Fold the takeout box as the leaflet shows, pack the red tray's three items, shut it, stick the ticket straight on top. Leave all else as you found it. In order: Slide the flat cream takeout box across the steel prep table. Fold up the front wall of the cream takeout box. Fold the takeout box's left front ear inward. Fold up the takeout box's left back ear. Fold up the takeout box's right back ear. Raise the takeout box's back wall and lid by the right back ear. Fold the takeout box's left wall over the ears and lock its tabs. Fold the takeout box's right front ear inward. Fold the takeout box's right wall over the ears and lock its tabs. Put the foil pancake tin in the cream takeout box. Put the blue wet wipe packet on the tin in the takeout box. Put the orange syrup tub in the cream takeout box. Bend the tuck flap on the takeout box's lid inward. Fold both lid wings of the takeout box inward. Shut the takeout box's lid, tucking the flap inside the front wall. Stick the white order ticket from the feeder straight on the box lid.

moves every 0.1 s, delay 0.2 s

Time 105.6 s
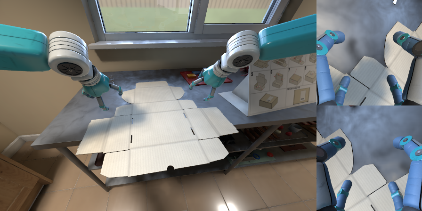C539 R551560357492584554510555417096t500447624i553500623m500556623r447500623e613488293 L449557342492583555480445581096t500553623i553500623m500444623r447500623e395494275 E493539

R480504485490513502500 L526501470494477480500t500497500i492500500m500508500r508500500
R477505483488515503500t500496500i506500500m500501499r494500500 L526501470494476479500t500501500i502500500m500499500r498500500
R475506482487515503500 L525501470494476479500m500499500
R475506483487515503500i502500500m500501500r498500500 L525501470493477479500t500500501m500498500
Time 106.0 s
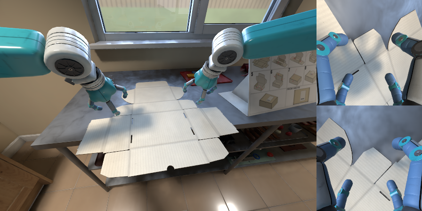C539 R543562351498590543492543410093t500447623i552500623m500554623r448500623e606491296 L460558330501589546442463572085t500550623i547500623m500452623r453500623e395501272 E493539

R475506482488516503500m500501500 L526501470494477479500t500499500
R475506482488516503500t500499500i502500500m500501500r498500500 L525501469494476479500i499500500m500501500r501500500
R475506482487515503500m500501500 L525501469494476479500i499500500r501500500
R476506482488515503500m500501500 L525501470494477479500i498500500r502500500
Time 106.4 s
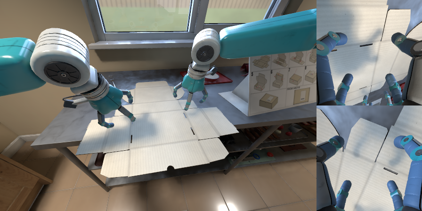C539 R532566343502597525469524408096t500445623i554500623m500555623r446500623e595495299 L471559317515590540413493548087t500550623i550500623m500450623r450500623e397512266 E493539

R480506485490513503500 L526501470494477479500t500499500i499500500r501500500
R484507488491511503500 L526501469494477479500t500500501m500501500
R488507490492509502500 L526501469494477479500t500496500i493500500m500507500r507500500
R490507492494507501500 L525501470494476479500t500498500i499500500m500502500r501500500
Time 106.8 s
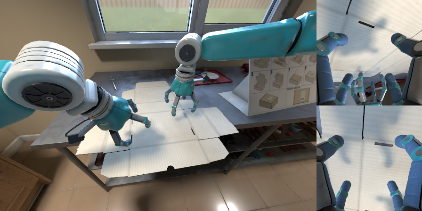C539 R522569336501600507449507414097t500444623i556500623m500555623r444500623e586500300 L482560304530587539405527514085t500549623i549500623m500451623r451500623e401525255 E493539

R494508495497504501500 L526501469493476479500t500494500i491500500m500508500r509500500
R497509497 L526501469494477479500t500501500i501500500m500499500r499500500
R499510498 L526501469494477479500t500501500r498500500
R499509498 L525500470494478480500t500501500
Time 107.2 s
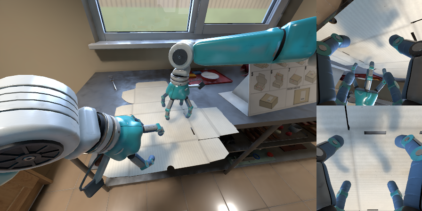C539 R519573333500600500441500419098t500444623i556500623m500555623r444500623e581503299 L494561291542579544420555477076t500545623i543500623m500456623r457500623e409539238 E493539

R500509499 L521500475495482484500r498500500
R500509500 L515500482497487488500
R500506500 L508500491498493494500
L502499498499498498500
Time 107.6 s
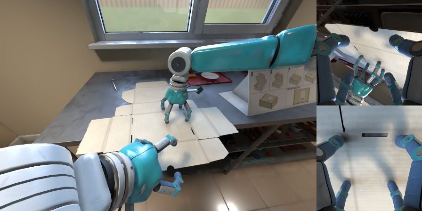C539 R518577333500600500442500419098t500444623i556500623m500555623r445500623e579505299 L503562279548571551448571452079t500547623i546500623m500454623r454500623e420548216 E493539

hold
Ri498500501r498500500
Rm500501500
Ri497500501 L500499500
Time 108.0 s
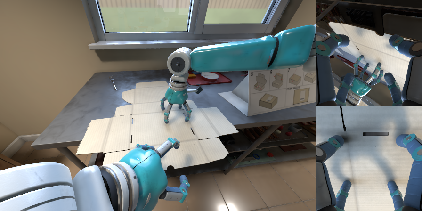C539 R518577333500600500442500419098t500444623i557500623m500556623r445500623e579505299 L505562278549570552453572449079t500546623i546500623m500454623r454500623e422548211 E493539

Rr497500500 L500500500
hold
hold
Ri496500501r496500500
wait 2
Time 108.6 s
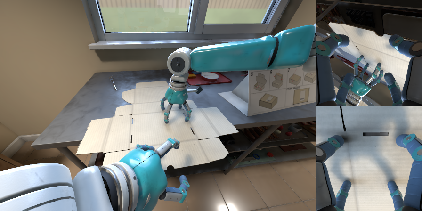C539 R518577333500600500442500419098t500444623i557500623m500556623r445500623e579505299 L504562278549570552453572449079t500546623i546500623m500454623r454500623e422548211 E493539

R501510499 L497511502
R501514499i495500501r496500500 L493523505501500500500
Rm500501501r495500500 L491527508501500499500
L491523512
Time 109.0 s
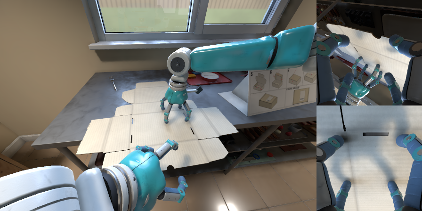C539 R518577334500600500442500419098t500444623i557500622m500556623r445500623e578505299 L503566279549569553453572449079t500546623i546500623m500454623r454500623e421548211 E493539

Rt500499500i494500502 L494511517
L497497521
Rr494500500 L499483519
Ri493500502 L499473515500498500500
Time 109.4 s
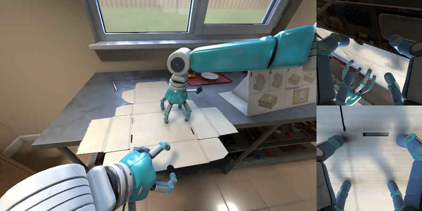C539 R518577334500600500442500419098t500444623i557500623m500556623r445500623e578505299 L500573285550568553453573450079t500546623i546500623m500454623r454500623e417548212 E493539

L499467519500496501500
L500467525500493501500t500494500
Rr497500500 L499471532499489502500t500492500
Ri492500502m500502500 L497479537496487503500t500491500
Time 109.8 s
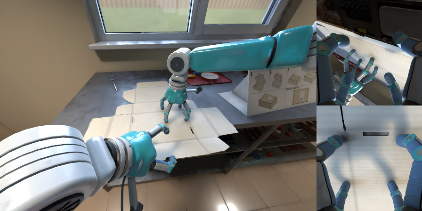C539 R518577334500600500441499419099t500444623i557500623m500556623r443500623e578505299 L500562291547570554455572447085t500552623i546500623m500454623r454500623e419547219 E493539

Rr498500500 L496487540494485504500t500491500
Rt500501500 L496494541493484505500t500490500
Ri491500502 L497501537491486506500t500490500
L498506532491490505500
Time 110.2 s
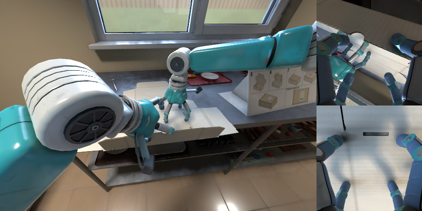C539 R518577334500600500441500419099t500443623i557500623m500556623r443500623e578505299 L498555305532576557464565433082t500549623i546500623m500454623r454500623e431546230 E493539

Rr499500501 L499511523494494503500t500491499
Ri490500502 L499515515497497501500
L499518509
L500518506t500498500
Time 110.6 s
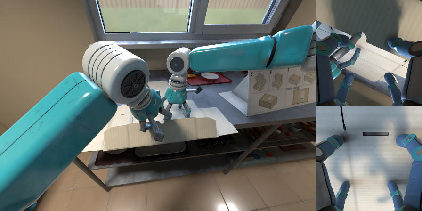C539 R518577334500600500441500419099t500444623i557500623m500556623r443500623e578505299 L497559316520584551470555422076t500543623i546500623m500454623r454500623e440542241 E493539

Rm500503500r500500501 L500514504t500501501
R502515498i490500502r501500500 Lt500504502
Lt500506503
Rr502500500 L498508506t500508503
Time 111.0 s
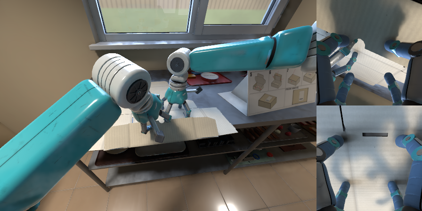C539 R518577334500600500441500419099t500444623i556500623m500556623r442500623e578505300 L497563318520584550471554421071t500538621i546500623m500454623r454500623e440542241 E493539

L498507505502501500500t500509503
Rm500502501r503500501 L495498500504503499500t500510503
Rr504500501 L491489492506505498500t500511502
Ri490500502 L489486481509509497500t500509501
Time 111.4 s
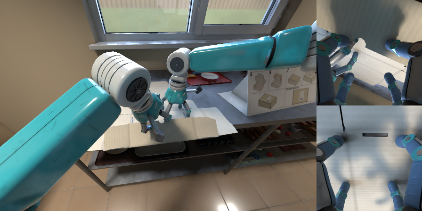C539 R518577334500600499441500419099t500444623i556500623m500556623r442500623e578505299 L497562317521584550470554421073t500540622i546500623m500454623r454500623e440542242 E493539

Rm500501500r505500501 L491487470510513495500t500505500
L488496463510518494500
Rr506500501 L482504460509522494500t500501500
Rt500499500 L472507464507523495500t500498500
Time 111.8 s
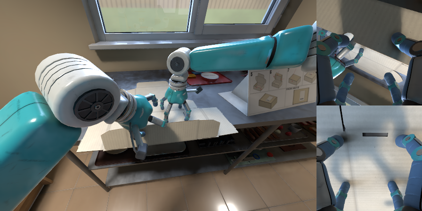C539 R518577334500600499441499419099t500444623i556500623m500556623r442500623e578505299 L493556307534576556462565434084t500551624i546500623m500454623r454500623e430545233 E493539

Ri489500502r507500501 L465507472505522495500t500496499
L464503484503518496500t500496499
L468498496502516497500t500497499
Rr508500501 L478494509502519495500
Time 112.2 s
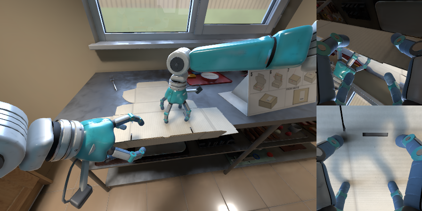C539 R518577334500600499441500419099t500444623i557500623m500556623r442500623e578505299 L481559292556567549449574457082t500549624i546500623m500454623r454500623e404543219 E493539

L487491519502523493500
L498489527503524492500
Rr509500502 L509488531503523492500
Ri488500502m500500501 L522489526502518493500
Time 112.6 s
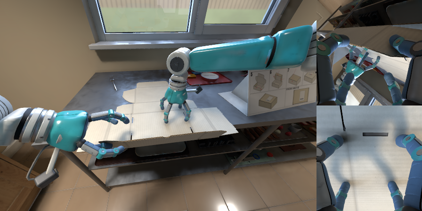C539 R518577334500600499441500419099t500444623i557500623m500557623r442500623e578505299 L473556296573560532444580477080t500547623i546500623m500454623r454500623e384530226 E493539

Rr510500502 L532492517501513494500t500497500
Rt500500501 L536497505500507497500
Rt500501500i487500502 L535502494t500496500
Ri491500501m500499500r507500501 L530505486t500496500
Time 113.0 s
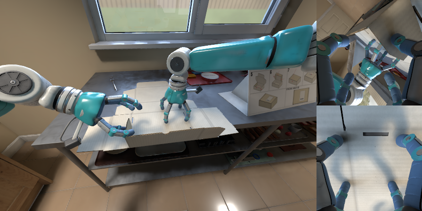C539 R518577334500600499441499419100t500443623i557500623m500557623r442500623e578505299 L483552305584552515448585492082t500549623i546500623m500454623r454500623e388525243 E493539

Rt500506500i489500501m500492501r510500501 L523506484t500499501i503500500m500498500r497500500
Rt500510500i484500500m500485500r516500500 L511502496t500501501
Rt500512500i481500500m500482500r519500500 L501496510500500501500t500503500i503500500m500497500r497500500
Rt500509501i484500501m500485501r515500501 L495493518500500502500t500505500i503500500m500496500r497500500
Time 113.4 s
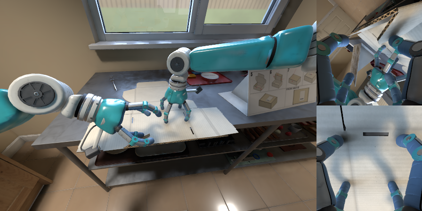C539 R518577334500600500441500419099t500445623i557500623m500557623r443500623e578505299 L495554300584552514448585492080t500546623i547500623m500453623r453500623e394529246 E493539

Rt500505501i489500501m500490501r508500501 L494493518499500502500t500506500i503500500r497500500
Rt500501501i493500502m500495501r503500501 L492492517t500506500i504500500m500496500r496500500
Rt500499500i495500501m500497500r500500501 L489491516500500502500t500505500
Ri497500501m500498500r499500500 L480487516500500502500t500502500
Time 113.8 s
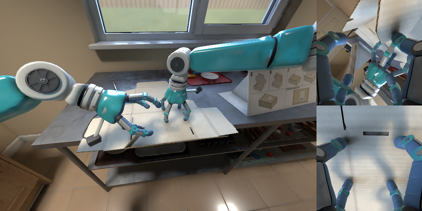C539 R518577334499600500441500419091t500449623i554500622m500553623r450500623e578505299 L493551306583554514446584492089t500551624i550500623m500449623r449500623e395526250 E493539

Rt500498500i498500501m500499501r498500501 L473484517499500502500t500499500
Rm500500501r497500500 L473485515499500502500
Rt500497500i499500501 L479487512500500502500
L488493507
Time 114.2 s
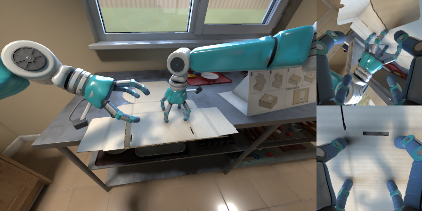C539 R518577334500600500441500419091t500449623i554500622m500553623r450500623e578505299 L483545313581557513444582492093t500554623i553500623m500447623r447500623e391521253 E493539

Ri500500501m500501500r496500500
L500500501
hold
Rt500496500
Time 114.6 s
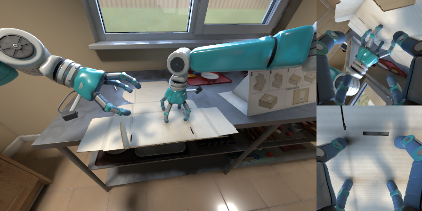C539 R518577334500600500441500419091t500449623i554500622m500553623r450500623e578505299 L479543315580558514443582492093t500553623i553500623m500447623r447500623e388518253 E493539

hold
L501500502
L501501502
Rm500502501
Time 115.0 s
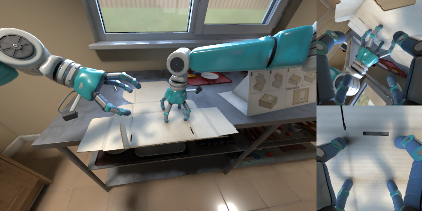C539 R518577334500600500441500419092t500448623i554500622m500553622r450500622e578505299 L479543315580558514443582492093t500553623i553500623m500447623r447500623e388518253 E493539

R503514498
hold
hold
R502504498 L494505509500498500500
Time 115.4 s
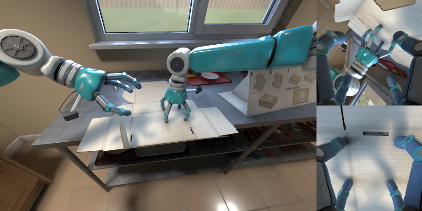C539 R518577334500600500441500419092t500448623i554500622m500553623r450500623e578505299 L479543315580558514443582492093t500553623i553500623m500447623r447500623e389518254 E493539

R501495497r495500501 L488511518499496501500
R499491492502500500500t500498500i502500501m500502500 L482517526499494502500
R498490486504501501500t500498500i502500500m500502500r497500500 L476521532500492502500
R499493481505501501500t500494500i507500500m500506500r493500500 L473524536500491502500
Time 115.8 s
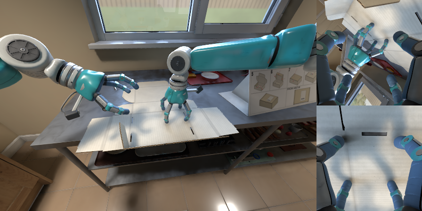C539 R518576332500600500441500419096t500445623i554500623m500555623r446500623e579505298 L475546320579559516442581489093t500553623i553500623m500447623r447500623e389518253 E493539

R499496479505500500500t500497500i504500500m500503500r496500500 L473525538500491503500
R499497479505500500500t500493500i508500500m500507500r492500500 L473525538500491503500
R498497479505501501500t500498500i503500500m500503500r498500500 L474523535500491502500
R499500482505501500500t500494500i506500500m500507500r494500500 L479518527500492502500
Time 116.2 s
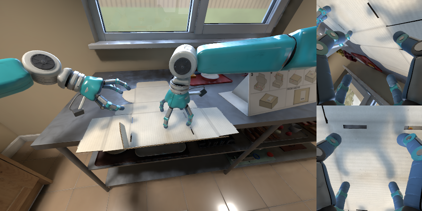C539 R517574324499600507441505419105t500441623i559500623m500559623r441500623e584505297 L463558337574562526442579481093t500553623i553500623m500447623r447500623e393519256 E493539

R499505486504500500500 L486513518499495502500
R499509493 L493506509500497501500
R499512498m500501500 L499501503
R500509500 L509499501
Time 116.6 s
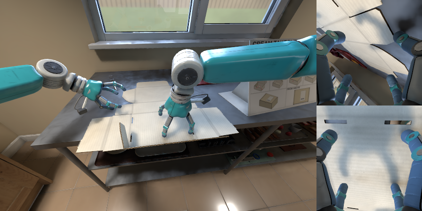C539 R517575318499599514440510420118t500434623i566500623m500566623r434500623e587508296 L455565348570563532442577474093t500553623i553500623m500447623r447500623e399518261 E493539

L518497502
Rm500499500 L519492501
L516484499
L515475498
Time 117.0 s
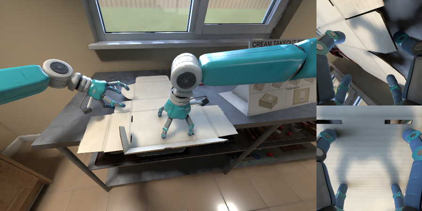C539 R516577318498599513440509420120t500433623i567500623m500567623r434500623e586509295 L460565349570563533442577474093t500553623i553500623m500447623r447500623e401519263 E493539

Rt500501500 L518469499
Ri498500501 L522471500
L527477501t500498500
L532485503e513493513
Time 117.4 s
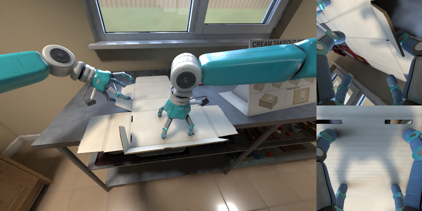C539 R516577318499599513440510420120t500434623i567500623m500567623r434500623e586509296 L467554348570563533442577474094t500554623i553500623m500447623r447500623e400516264 E493539

Rm500498501 L535494504e519495514
Rr500500499 L534504505t500497499
L531513506
Ri497500501 L525519505
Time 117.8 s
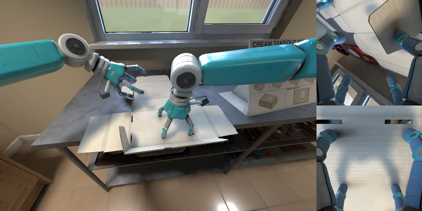C539 R516577318499599513440510420119t500434623i567500623m500567623r434500623e586509296 L481549350570563533442578474093t500554623i553500623m500447623r447500623e405514269 E493539

L518520505
Rr500500501 L509513503t500499501
Lt500500501
hold
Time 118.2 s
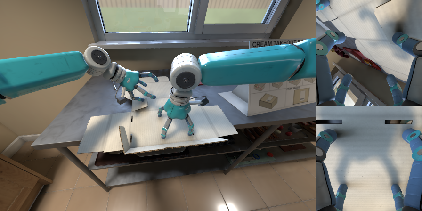C539 R516577318499599513441509420119t500434623i567500623m500567623r434500622e586509296 L491558352570563533442578474091t500551622i553500623m500447623r447500623e416515272 E493539

Ri496500501m500497501
Rt500499500 Lt500501500
Lt500502500
Rt500500501 L500499499
Rt500501500
Ri495500502m500497502 L499499499t500502500
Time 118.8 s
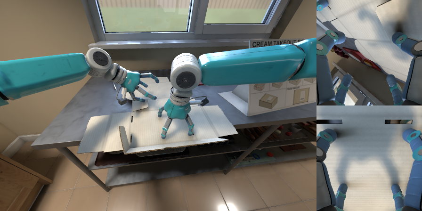C539 R516577318498599512441509420120t500433623i567500623m500567623r434500623e586509296 L491558352570563533442578474091t500551623i553500623m500447623r447500623e417516272 E493539

Lt500502500
Lt500502500
Rr500500499 Lt500502500
Rm500497501
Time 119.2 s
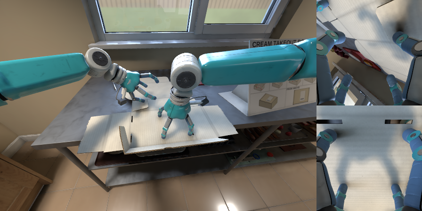C539 R516577318498599512441509420119t500434623i567500623m500567623r434500623e586509296 L491558352570563533442578474092t500552623i553500623m500447623r447500623e417516272 E493539

R501501499 L499495497500503503500t500504500i502500500m500498500r498500500
R501492498i494500501 L496489492502508508500
R505485501t500502501i495500501r504500501 L493485487503511512500t500505500i503500500m500497500r497500500
R511484507t500501500i500500499m500499499r501500500 L492484484503513514500t500502500
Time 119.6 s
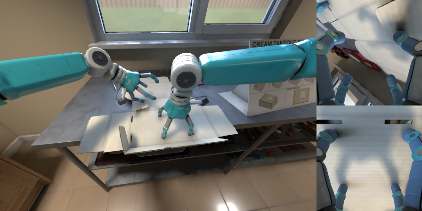C539 R516576318498599512440509420119t500434623i566500623m500566624r434500623e586508295 L491557351570564532441577475094t500554623i553500623m500447623r447500623e417515272 E493539

R518484516t500502500i499500500m500499500r505500501 L493485482503515515500t500502500i503500500m500497500r497500500
R526483525t500509501i488500501m500489501r515500502 L494486482503515516500
R527485528500502501500t500501500i498500500m500499500r503500501 L497490482503515516500t500502500i504500500m500496500r497500500
R522488525499504504500t500508501i489500501m500488501r512500501 L499494481503515516500t500501500i503500500m500497500r497500500
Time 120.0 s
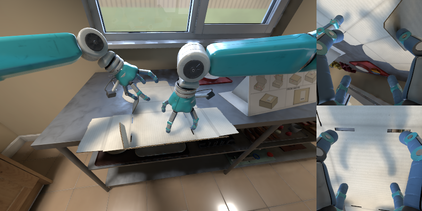C539 R521570321499599513440510420115t500436623i563500624m500564624r436500623e591505296 L488551344560577522423563492101t500558623i556500623m500444623r444500623e411508275 E493539

R516491520498510508500t500498500i505500499m500503499r495500499 L501497480504515516500t500502500i503500500m500497500r497500500
R513494517496517513500t500502500i497500500m500497500r503500500 L503500481504515516500i502500500
R512496515495522517500t500498499i505500499m500504499r494500499 L505503481503515517500t500503500i503500500m500497500r497500500
R511495515496523518500i503500499m500502499 L506505481503516517500
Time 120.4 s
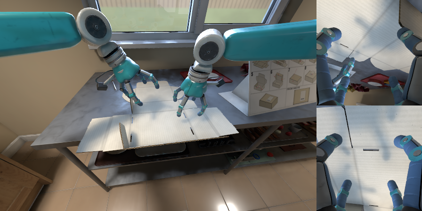C539 R530565332493599512434505425100t500442624i555500625m500556625r446500624e599500296 L487549336544589515410542514106t500560623i559500623m500441623r441500623e410502278 E493539

R511495516496523518500t500500499i502500499m500501499r497500499 L507506480503515516500t500502500i503500500m500497500r497500500
R510496517495523518500m500500499 L506508481503514515500
R510496518495523518500t500504500i499500500r501500500 L505511483503513514500t500502500i502500500m500498500r497500500
R510496518495523518500t500509501i490500501m500491501r510500501 L505513484503512512500r498500500
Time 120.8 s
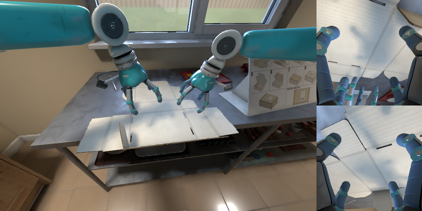C539 R534564340471595511415480452105t500441623i558500624m500559624r441500624e607503290 L489552327523597512409517537111t500563623i562500623m500438623r438500623e415498282 E493539

R510496517495523518500t500502500i498500500m500498500r502500500e511508488 L505517483502510510500t500502500i502500500m500498500r498500500
R510497516496523518500t500509500i486500500m500486500r514500500e510508488 L504523484501507508500e512505500
R509497516496523518500t500499499i501500499m500500499r499500499e507511486 L504525487501505506500t500501500i502500500m500498500r499500500
R508498514495523518500t500505500i490500499m500490499r510500499 L502521491501504504500i501500500m500499500
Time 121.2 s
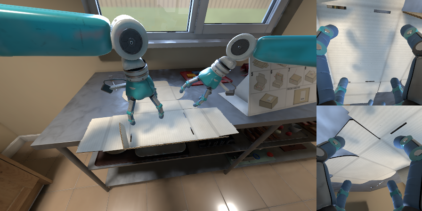C539 R538562348451585517413453487094t500447624i553500624m500554624r446500624e612507285 L491559320507599513415499553116t500565623i564500623m500436623r435500623e422497283 E493539

R507499512495523518500t500497500i504500500m500504500r496500500 L501518493501503503500
R506499510495523518500i504500500m500504500 L501515496
R506501510496519514500r495500500 L501512497500501501500
R506504512498510507500 L500510498
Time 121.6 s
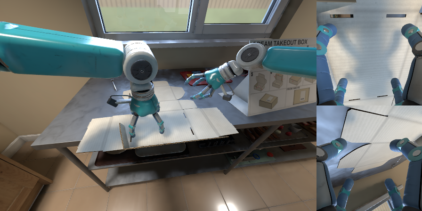C539 R541562355438572531430431519085t500450623i547500623m500547623r452500623e614513279 L491570316500599514419492558119t500566623i566500623m500434623r434500623e426501282 E493539

R504508511500503502500 L500510500
R501513505 L500510501
R495513500 L500509500
R486506498500500500500
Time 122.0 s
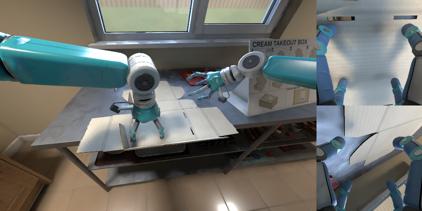C539 R544564361435565540445424534092t500447623i553500623m500553623r448500623e613517277 L492575316500599514420491559119t500566623i566500623m500433623r434500623e427503281 E493539

R481496497
R483488496 Lm500502501
R486479495 Li499500501
R484471494t500502500
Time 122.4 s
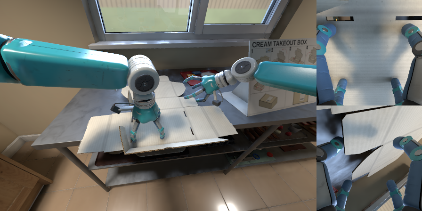C539 R539567360435564540445424534093t500446623i553500623m500553623r447500623e609518277 L492575316500599513420492560119t500566623i567500623m500433623r434500623e428504281 E493539

R480469494 Li498500501
R476473495
R472481495t500502500 Lm500503501r499500500
R467489495
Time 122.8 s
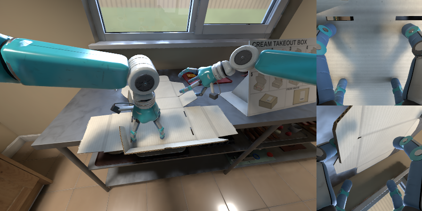C539 R532556358435564541445424534093t500446623i553500623m500553623r447500623e611516279 L492575316500599513420492560120t500566623i567500623m500433623r434500623e428504281 E493539

R465499495
R466509497
R472517498t500502500 Li497500501
R478520499t500502500
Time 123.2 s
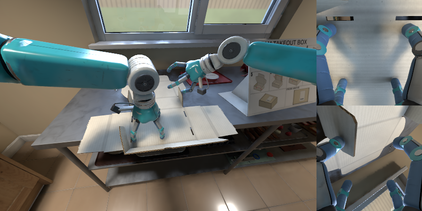C539 R518551355435564541445424533093t500446623i553500623m500553623r447500623e604516283 L492575316500599513420492560120t500566623i567500623m500433623r434500623e428504281 E493539

R486517500 Lm500504501
R494508500
hold
Lt500500499
